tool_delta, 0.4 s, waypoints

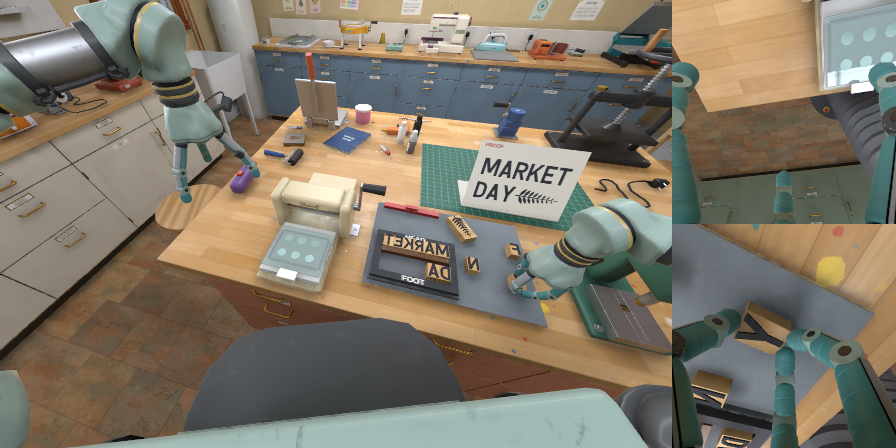R 458 520 244, -1 100 0, -35 0 -94, 30, tips 0 -48 146, 9 6 147, -9 6 146. L -261 296 407, 0 100 0, 100 0 9, 142, tips 0 82 147, 71 -41 147, -71 -41 147. Base. Camera 559, 0 75 66, 100 0 0

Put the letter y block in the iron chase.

R499500481500500500485t500506499i501494500m500497499 L500500500500500500500 B500500500
